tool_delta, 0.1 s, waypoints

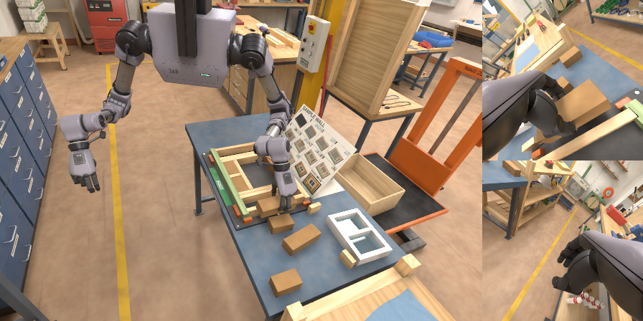R -484 733 698, 0 100 0, 41 0 -91, 29, tips 15 25 124, 22 69 126, 5 68 125, -11 40 66, -27 38 60. L 206 777 701, -3 100 8, -37 -9 92, 50, tips 15 -14 125, 23 -79 126, 5 -79 125, -12 -43 55, -28 -40 51. Base. Camera 894, 5 64 77, 100 -8 0

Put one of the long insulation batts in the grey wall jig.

R500500500500500501501t500500500i500501500m500500500r500500500l500500500 L513548506499500500485t502482498i499509499m500508498r500501501l500500500 B500500500
